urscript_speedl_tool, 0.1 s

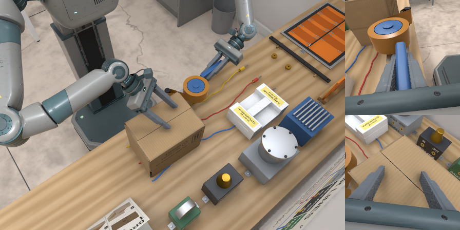R 6 847 489, 66 73 -19, -28 0 -96, 80. L 166 951 753, -67 44 -60, -65 3 76, 22. Base. Camera 1053, 1 87 50, 100 -2 0

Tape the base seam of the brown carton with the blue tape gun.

speedl(in_tool([0.000, 0.000, 0.000, 0.00, 0.00, 0.00]), a=5) # right
rq_move(96) # right
speedl(in_tool([0.266, -0.068, -0.125, -0.02, -0.09, 0.31]), a=5) # left
rq_move(255) # left
set_base([0.000, 0.000, 0.00])
